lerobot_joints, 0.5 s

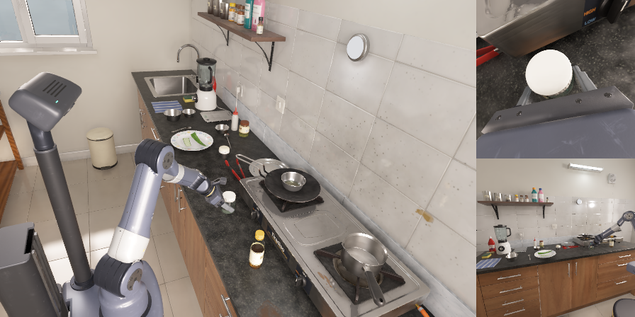R joints -43 40 89 -64 38 -80, 547 284 34, 70 -11 -71, -15 -99 0, 67. Torso joints 487. Base. Camera 85 -666 931, 39 76 -53, 91 -41 8
{"j1.pos": -42.7, "j2.pos": 40.1, "j3.pos": 89.5, "j4.pos": -64.1, "j5.pos": 37.7, "j6.pos": -80.0, "grip.pos": 61, "t1.pos": 487.3, "forward.pos": 0.0, "left.pos": 0.0, "turn_left.pos": 0.0}

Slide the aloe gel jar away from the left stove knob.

{"j1.pos": -42.8, "j2.pos": 40.2, "j3.pos": 89.5, "j4.pos": -64.2, "j5.pos": 37.8, "j6.pos": -79.9, "grip.pos": 80, "t1.pos": 487.2, "forward.pos": -0.1, "left.pos": -0.2, "turn_left.pos": 0.0}
